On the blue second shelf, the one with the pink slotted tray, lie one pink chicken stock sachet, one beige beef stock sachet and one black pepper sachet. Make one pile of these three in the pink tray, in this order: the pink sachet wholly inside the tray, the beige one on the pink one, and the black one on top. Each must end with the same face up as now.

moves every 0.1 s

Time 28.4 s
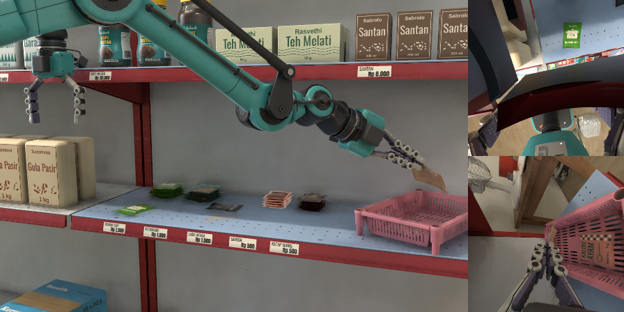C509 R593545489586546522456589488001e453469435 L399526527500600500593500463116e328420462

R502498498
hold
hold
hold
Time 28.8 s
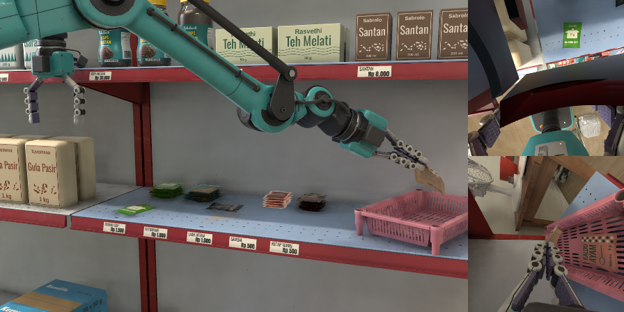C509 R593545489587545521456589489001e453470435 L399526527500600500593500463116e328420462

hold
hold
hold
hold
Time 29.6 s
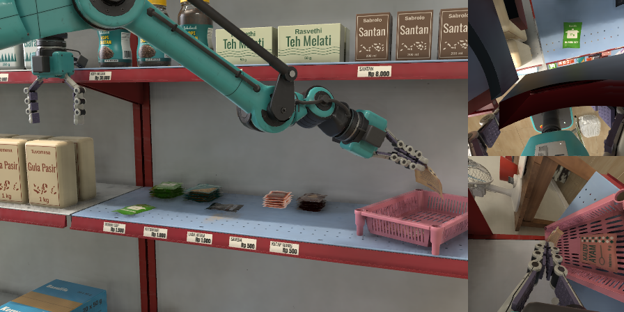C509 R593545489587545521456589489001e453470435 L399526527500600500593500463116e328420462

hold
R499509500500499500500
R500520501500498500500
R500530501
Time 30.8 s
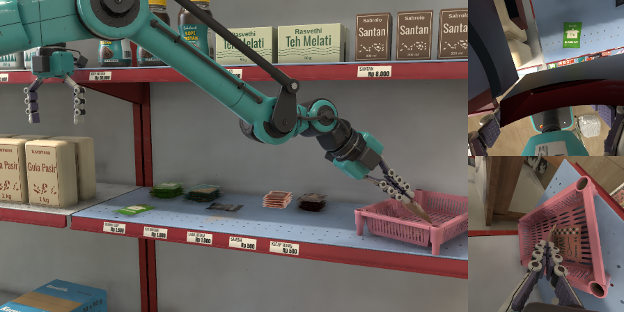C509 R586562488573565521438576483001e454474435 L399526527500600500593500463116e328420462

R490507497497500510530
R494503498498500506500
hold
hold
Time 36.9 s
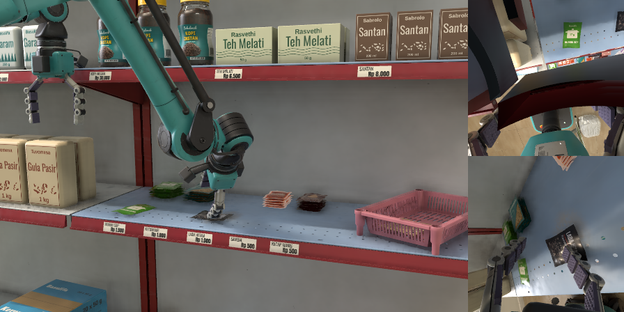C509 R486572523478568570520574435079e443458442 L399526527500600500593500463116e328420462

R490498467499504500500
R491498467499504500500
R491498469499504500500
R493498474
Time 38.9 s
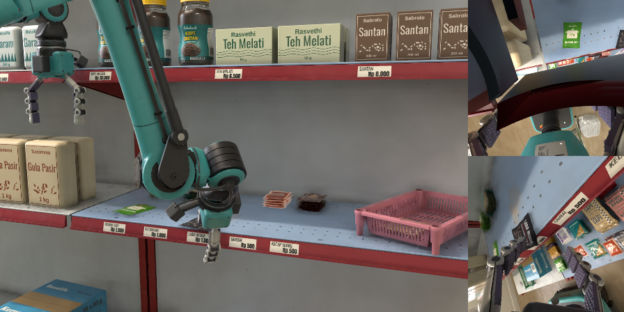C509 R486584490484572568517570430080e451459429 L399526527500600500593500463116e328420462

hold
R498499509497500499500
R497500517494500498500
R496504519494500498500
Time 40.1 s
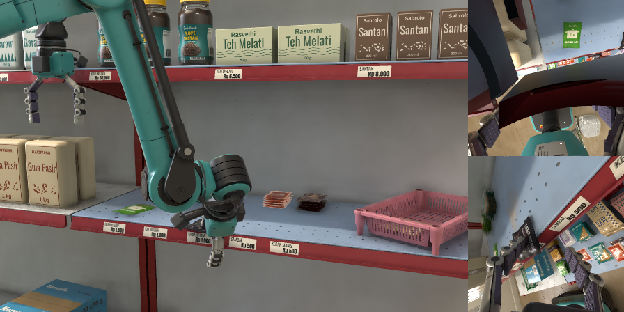C509 R488587493483568571516573434080e453465429 L399526527500600500593500463116e328420462

hold
R500495498502500500500
R500489498505500501480
R500483499507500502500
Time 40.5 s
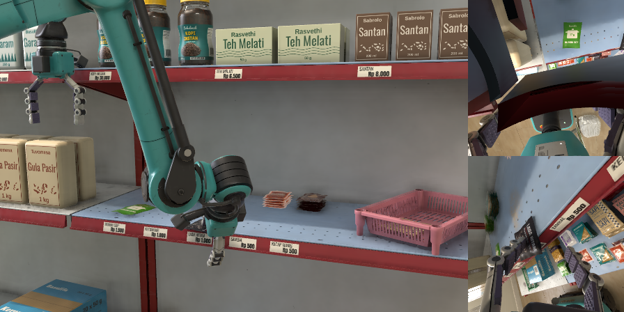C509 R488586493483566573515575436074e454465428 L399526527500600500593500463116e328420462

R499479501508500502460
R497477505507500501470
R496477509505500501500
R497482508
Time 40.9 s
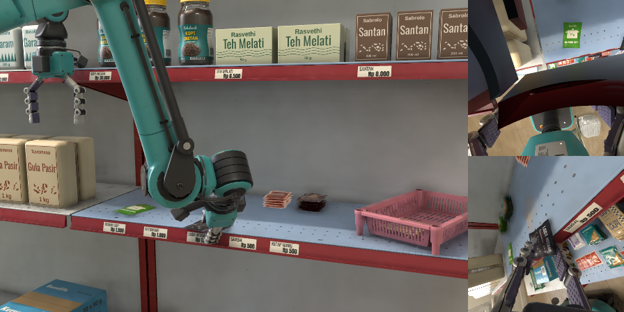C509 R487579495481560578514580442035e453462427 L399526527500600500593500463116e328420462

R498489505
R499495501501500500500
R499497500501500500465
hold
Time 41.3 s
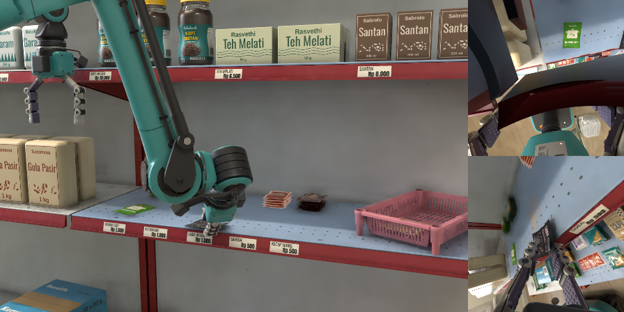C509 R487577495481559579514581443012e452461427 L399526527500600500593500463116e328420462

hold
hold
R499497501
R497488508
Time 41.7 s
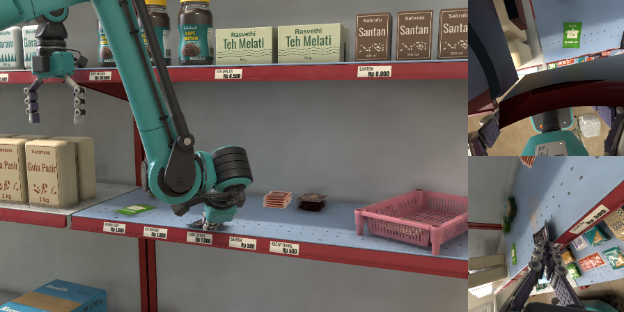C509 R487577496481559579514581443001e453461427 L399526527500600500593500463116e328420462

R495477516
R492466525
R492460529
R497456529501503500500
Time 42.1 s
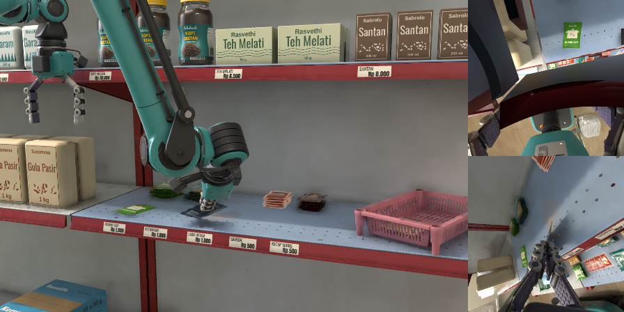C509 R486567504481559578514580442001e447453430 L399526527500600500593500463116e328420462

R507453526501507499500
R524455515502513499500
R541459503503519499500
R553465493504523499500
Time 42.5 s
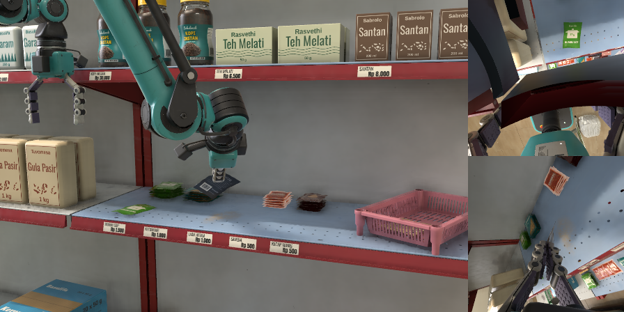C509 R495552509494558581505581442001e441443430 L399526527500600500593500463116e328420462

R558469489504525498500
R559473488503525498500
R560478487502525498500
R561483487503525498500
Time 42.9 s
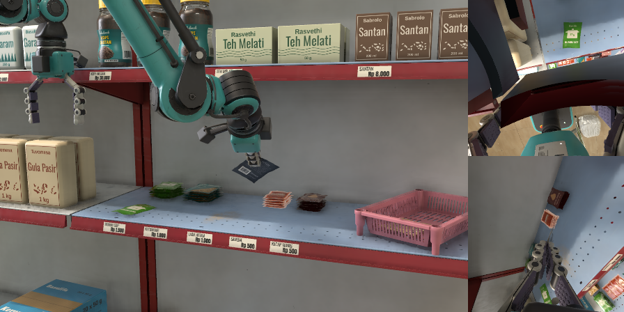C509 R515544505518556581491583445001e439439425 L399526527500600500593500463116e328420462

R560488487503526498500
R560492488503526498500
R560496487502526498500
R560499488502526498500
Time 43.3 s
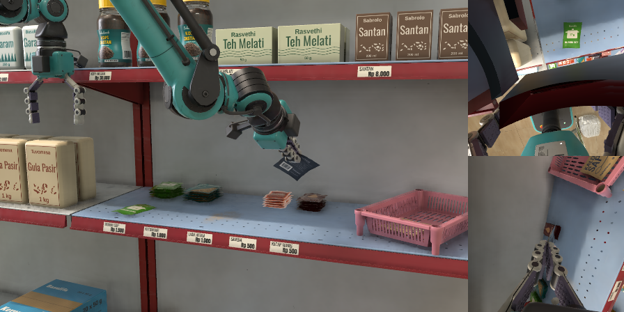C509 R535542501541553574477585452001e440441425 L399526527500600500593500463116e328420462

R561501488502526498500
R561501488503526498500
R561501488503525498500
R560501489503525498500
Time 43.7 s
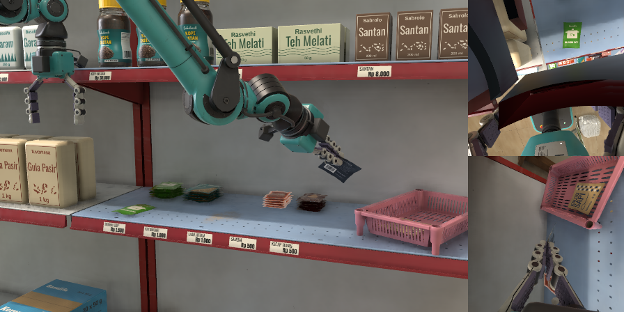C509 R556543497562550560466586463001e444446427 L399526527500600500593500463116e328420462

R560501489502526498500
R560501490502526498500
R560501490502526498500
R560501490503525497500
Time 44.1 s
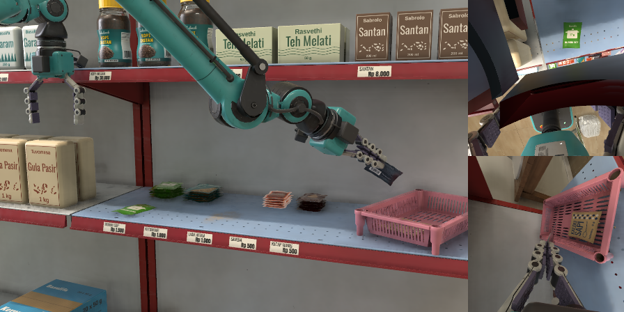C509 R577544493577548541458588476001e448456431 L399526527500600500593500463116e328420462

R558501490503524497500
R550501491502521498500
R539500493502517498500
R523499495501511499500
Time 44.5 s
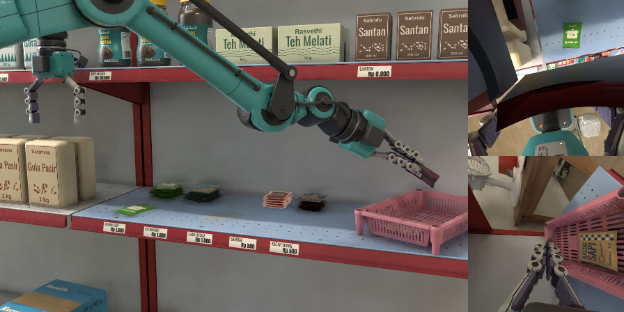C509 R594545491586546523456589488001e453469434 L399526527500600500593500463116e328420462

hold
hold
hold
hold
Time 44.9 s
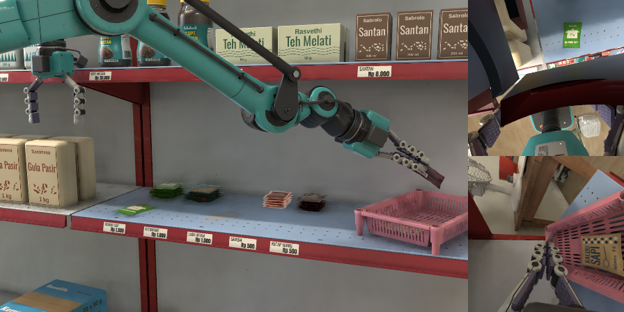C509 R595545490587546521456589489001e454472435 L399526527500600500593500463116e328420462

hold
hold
hold
hold
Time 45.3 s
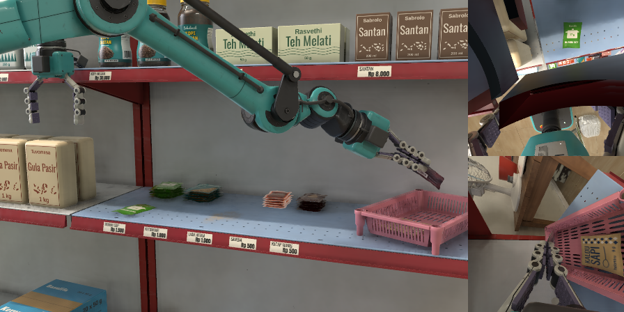C509 R595545490587546521456589489001e454473435 L399526527500600500593500463116e328420462

R497508499500502500500
R495520498500504500500
R493530498500505499500
R492532497500506500500
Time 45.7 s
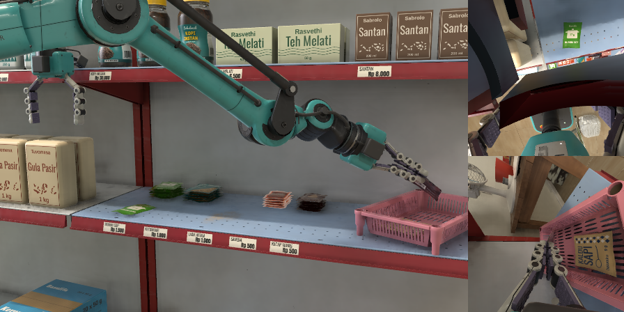C509 R594553490588545517456589491001e454476437 L399526527500600500593500463116e328420462

R489525497499504505500
R485516497498503511500
R483510497498501515500
R482509497498500516500
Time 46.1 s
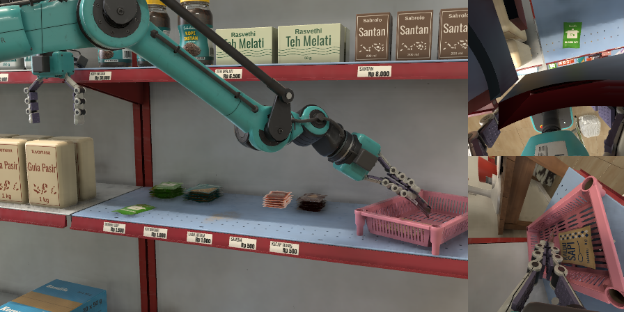C509 R589559489582555513445583491001e454477438 L399526527500600500593500463116e328420462

R484510497497500516500
R485511497497500515500
R488509498497500513500
R491507498498500511530
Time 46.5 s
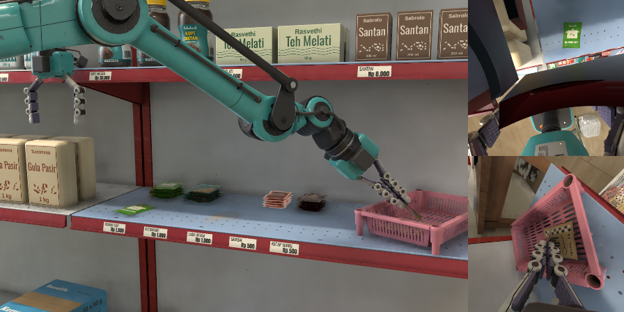C509 R585564488572569511432573488001e454476437 L399526527500600500593500463116e328420462

R495503498
hold
hold
R499498500
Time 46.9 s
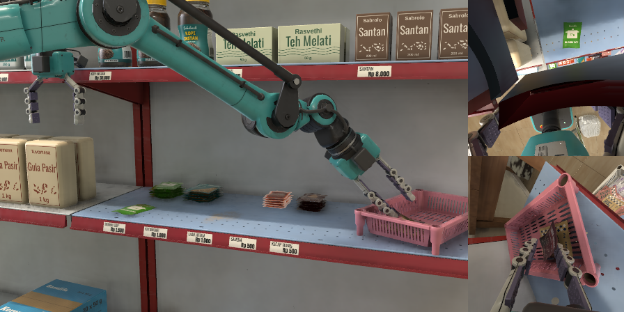C509 R584565488569572511429570488036e454477437 L399526527500600500593500463116e328420462

hold
hold
hold
R491490498501500497500
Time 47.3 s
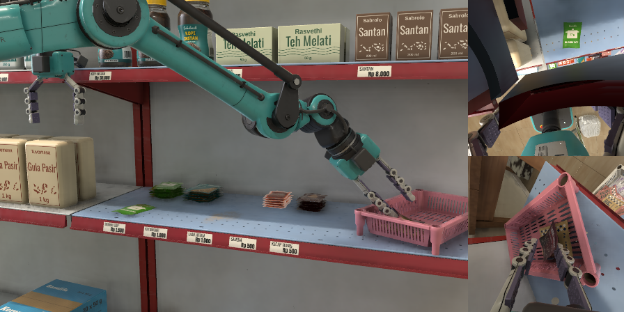C509 R584565488569572511429570488036e454477437 L399526527500600500593500463116e328420462

R483482496502500494505
R472473491502500491500
R465469484502500491517
R461468476501500493500
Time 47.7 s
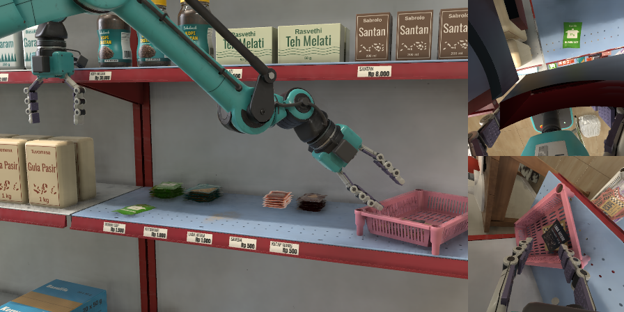C509 R575557485575564513436577489053e450464436 L399526527500600500593500463116e328420462

R460469469500500496517
R462471465
R464473465
R470477470
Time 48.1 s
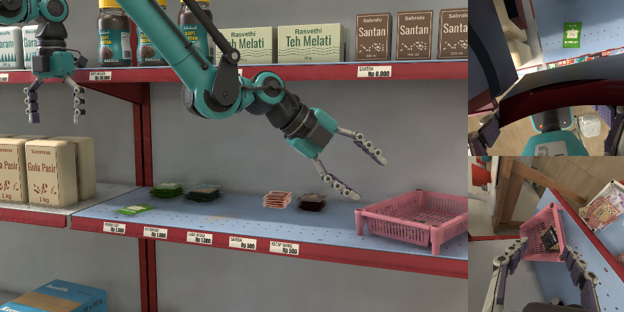C509 R562548474577562513439578489070e442447431 L399526527500600500593500463116e328420462

R476482477
R486489486
hold
hold
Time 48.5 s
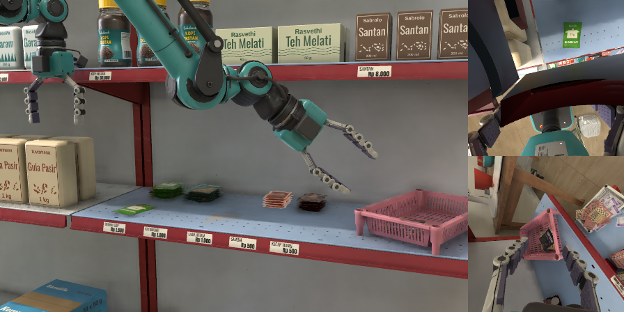C509 R557545469577563513438578489070e439440428 L399526527500600500593500463116e328420462

R499498499
hold
hold
hold
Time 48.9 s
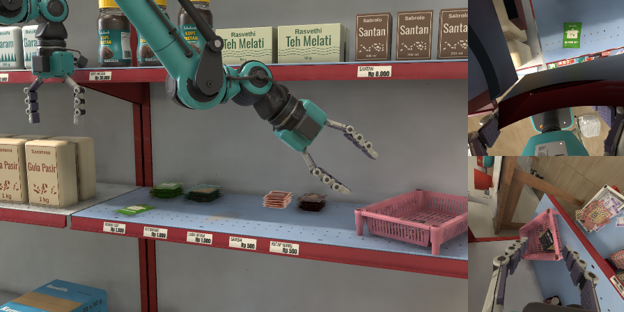C509 R557545469577563513438578489070e438440428 L399526527500600500593500463116e328420462

hold
hold
hold
hold
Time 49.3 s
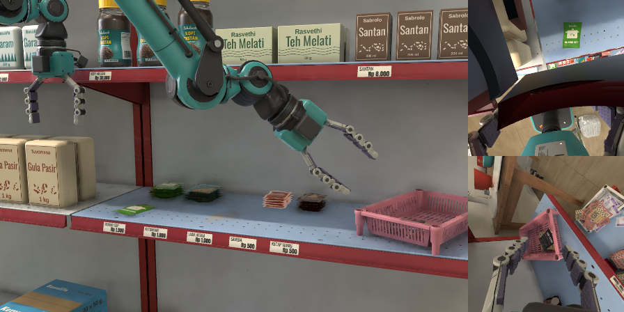C509 R557545469577563513438578489070e438440428 L399526527500600500593500463116e328420462

done
